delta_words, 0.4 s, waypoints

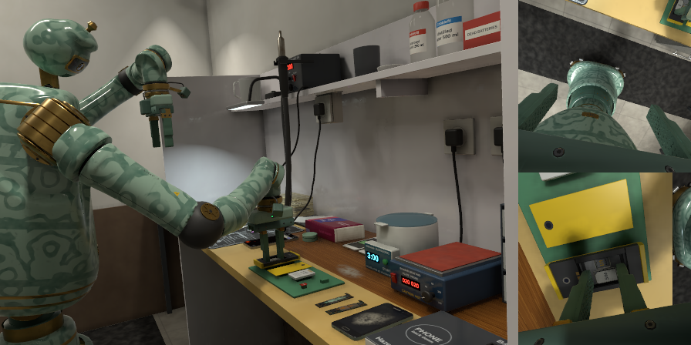R 10 320 1021, 0 100 0, -90 0 -43, 30. L -259 10 1086, 0 100 0, 48 0 -88, 110. Camera 1103, -1 10 99, 100 8 0

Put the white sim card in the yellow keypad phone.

R left 1 up 3 L right 0 tipaway 0
